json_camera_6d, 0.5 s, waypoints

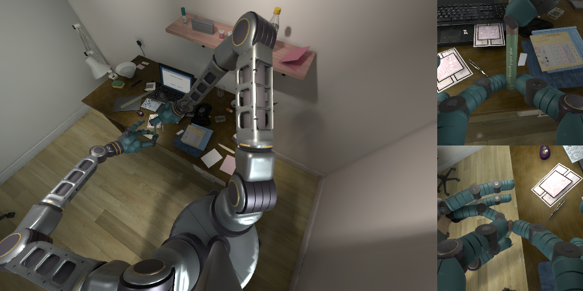R -408 -160 1071, -74 19 65, 52 -45 72, 3, tips 0 -17 230, 37 124 232, 0 14 233, -37 124 232. L -457 -75 1131, 53 -36 77, 80 51 -32, 9, tips 0 22 231, 37 -124 232, 0 -15 234, -37 -124 232. Camera 1116, 0 -46 -89
{"right": {"position": [-0.408, -0.160, 1.071], "rotation": [-0.429, -0.873, -0.232, 0.524, -0.450, 0.723], "gripper": 0.003, "thumb": [0.000, -0.017, 0.230], "index": [0.037, 0.124, 0.232], "middle": [0.000, 0.014, 0.233], "ring": [-0.037, 0.124, 0.232]}, "left": {"position": [-0.457, -0.075, 1.131], "rotation": [0.276, -0.783, -0.557, 0.799, 0.509, -0.319], "gripper": 0.009, "thumb": [0.000, 0.022, 0.231], "index": [0.037, -0.124, 0.232], "middle": [0.000, -0.015, 0.234], "ring": [-0.037, -0.124, 0.232]}}

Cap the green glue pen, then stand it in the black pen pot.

{"right": {"position": [-0.406, -0.164, 1.067], "rotation": [-0.432, -0.872, -0.231, 0.522, -0.450, 0.725], "gripper": 0.000, "thumb": [0.000, 0.007, 0.219], "index": [0.037, 0.123, 0.233], "middle": [0.000, -0.024, 0.213], "ring": [-0.037, 0.123, 0.232]}, "left": {"position": [-0.456, -0.076, 1.131], "rotation": [0.276, -0.782, -0.559, 0.799, 0.510, -0.318], "gripper": 0.000, "thumb": [0.000, -0.005, 0.218], "index": [0.037, -0.124, 0.232], "middle": [0.000, 0.025, 0.211], "ring": [-0.037, -0.124, 0.232]}}
